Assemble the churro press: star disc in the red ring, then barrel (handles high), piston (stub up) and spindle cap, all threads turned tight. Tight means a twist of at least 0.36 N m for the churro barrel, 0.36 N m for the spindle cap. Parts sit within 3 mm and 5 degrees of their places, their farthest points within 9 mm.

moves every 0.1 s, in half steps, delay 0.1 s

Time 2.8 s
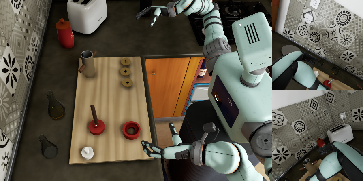C551 R515652472429539441440511579081t513490603i518589604m503590605e605669524 L523655333455533583582480553081t513510603i518411604m503411605e612658257

hold
hold
hold
hold
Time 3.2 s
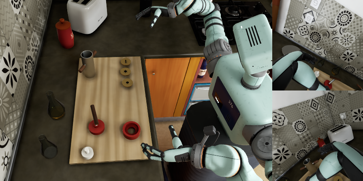C551 R515652471429539441440511579081t513490603i518589604m503590605e606670524 L523656332455533583582480553081t513510603i518411604m503411605e610658257

hold
hold
Lt500501500i500498500
Lt500506498i500493497m500496498
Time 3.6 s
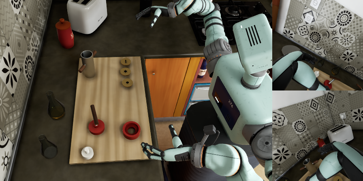C551 R515652471429539441440511579081t513490603i518589604m503590605e606670524 L523656332455533583582480553081t513510603i518411604m503411605e610658257

Lt499513493i500490494m500489494
Lt500517489i500483489m500484490
Lt500515489i500484488m500484489
Lt501509491m500489491
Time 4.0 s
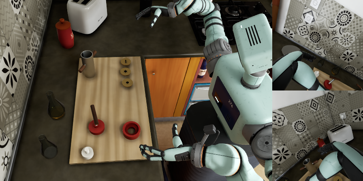C551 R515652471429539441440511579081t513490603i518589604m503590605e606670524 L523656332455533583582480553081t512525595i518399599m503398598e610658257

Li500495494
Lt500502497i500497496
Lt500501499m500499499
R500508500506492500500t500505501i500495501m500495500 L500502502500502500500t500495505i500508506m500506505
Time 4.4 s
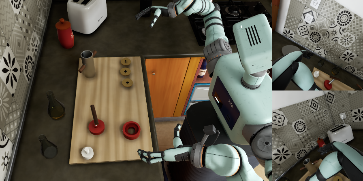C551 R515652471429539441440511579081t513490603i518589604m503590605e606670524 L523656332455533583582480553081t513531589i518390590m503390591e610658257

R492528500518476502500 L496512506498508502500t500490509i500512509m500512509
R484544500528466503500i500495501m500495500 L488526512496514504500t500489509i500512509m500512509
R482552500534460503500t500505500i500496500m500495500 L482538516494518504500t500492506i500511507m500512508
R480556499536456503500t500505501m500499500 L478546519492520504500t500495503i500505503m500505503
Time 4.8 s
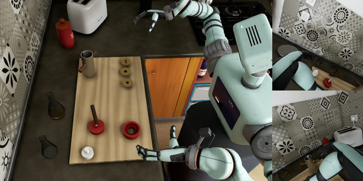C551 R513660471441548435426499567077t513495604i518583605m503584605e607676524 L521660334461534586587482547081t513522597i518402599m503401600e608661257

R480556499538456503500t500519501i500489501m500494500 L475548521492522506500t500496502i500505503m500505503
R482556498538456503500t500504500i500498500m500498500 L475550521492524506500t500495502
R482554496536456503500t501515500i500491501m500493500 L475552521492524504500t500498501i500504502m500503501
R482554496538456503500t500492499i500505499m500501500 L475550521492524504500t500488503i500512504m500507502
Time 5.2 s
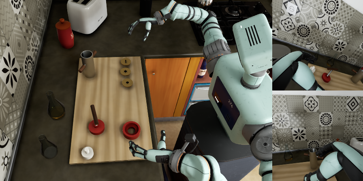C551 R509674470463566435408483536059t513506605i518576606m503580605e605682523 L515672339475538589594488532081t513516601i518407602m503407604e600672257

R482556496538456503500m500501500 L475552521492524506500t500501500i500499500m500499500
R482556496536456503500i500506499 L475552521492524506500t500501500i500497499m500498500
R482556496538456503500 L475552521492524506500
R482556494538456503500t500498500 L475550521490524506500t500501500
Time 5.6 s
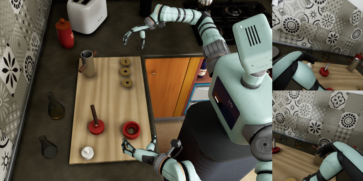C551 R505688470482582446403477497067t513500605i518580605m503580605e599684524 L509684344491543590599493514081t513514602i518409603m503408604e591682260

R482556494538456503500 L475550521490524506500
R482558494538456503500 L475550521492524506500
R482556494536456503500 L475552521492524506500
R484556494536456503500 L476550519492522504500
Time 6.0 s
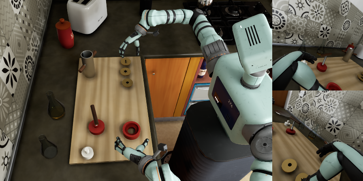C551 R500702469496595468411482458069t513498605i518580605m503580605e589681523 L504697349506549587600497495081t513514602i518408603m503407604e583692266

R484556492536456505500 L478542517492520504500
R486552492534460505500e450478489 L484534514494516504500e482516518
R488544494530466503500e454482489 L492524510496512504500e481522522
R494530496522476503500e466486491 L496512506496508502500
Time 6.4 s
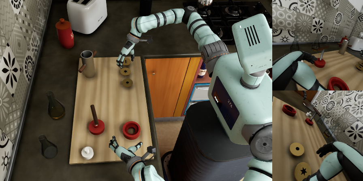C551 R496715469500600493430495429069t513498605i518580605m503580605e578675522 L499706353517553583598499481081t513514602i518408603m503407604e576698272

R500510498510488502500e486490496
Re494496498
hold
hold
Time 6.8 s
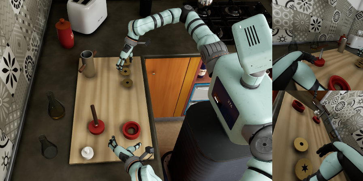C551 R496718469500600500436500423069t513499605i518580605m503580605e574673520 L499708354519555582598500478081t513514602i518408603m503407604e575700274

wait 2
R506496498 L504496498
R506494496
hold
L502496498
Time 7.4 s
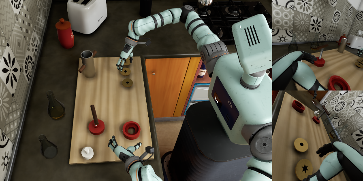C551 R496718468500600500436500423069t513498605i518580605m503580605e574673520 L499708354518555582598500478081t513514602i518408603m503407604e575700274

hold
R504500500
R502520502
R500542502500500498500
R500548500
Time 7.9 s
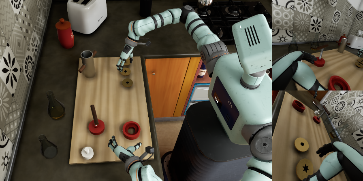C551 R496720468500600500436500423069t513499605i518580605m503580605e574674520 L499707354518555582598500478081t513514602i518408603m503407604e575700274

R502544500
R504524500
hold
R504496498
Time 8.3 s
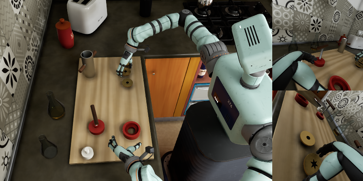C551 R495730469501600500436500423069t513499605i518580605m503580605e574680520 L499707354518555582598499478081t513514602i518408603m503407604e575700274

Rt500501500i500498500m500498500
Rt500507500i500492500m500492500
Rt500511500i500489500m500489500
Rt500503500i500498500m500499500
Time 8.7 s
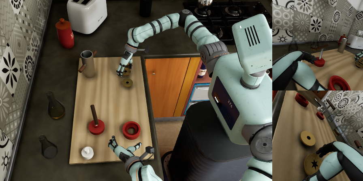C551 R496730468501600500436500423064t513500605i518577605m504577605e574680520 L499707354518555582598500478081t513514602i518408603m503407604e575700274

Rt500512500i500492500m500496500
Rt501523497i500485499m500493499
Rt502530494i499480497m500489498
Ri499481497m500490498
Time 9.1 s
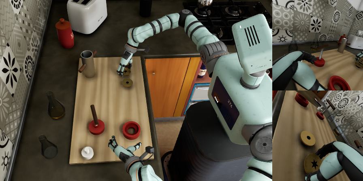C551 R496730469501600500436500423050t512509605i518571606m503572605e574680520 L499707354518555582598500478081t513514602i518408603m503407604e575700274

Rt502529493i499478496m500488498
Rt502527494i499480497m501489498
Rt502522496i499484498m501491499
Rt501517498i500487499m501494499
Rt501512499i500491500m500495500
